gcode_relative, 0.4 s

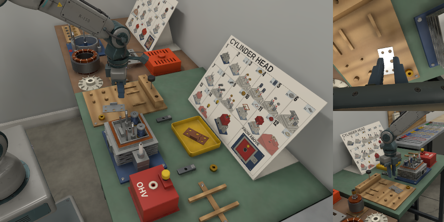R 506 74 888, 1 -1 -100, -51 -86 0, 17. Base. Camera 188 -606 1454, 46 59 -66, 81 -58 5

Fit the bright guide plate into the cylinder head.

G91 G1 X-14.1 Y30.4 Z-23.3 A0.2 B0.4 C4.8 S16.9
